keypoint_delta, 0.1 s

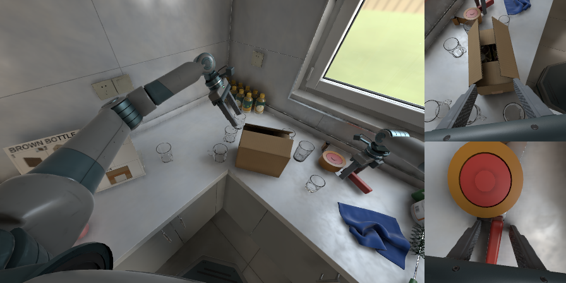R 689 676 412, 0 100 0, 96 0 27, 60. L 108 423 554, 54 82 -17, -30 0 -95, 76. Base. Head 12 46. Camera 695, 0 72 69, 100 0 0

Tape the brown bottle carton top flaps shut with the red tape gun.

R500500500539500511462500489 L500500500 B500500500
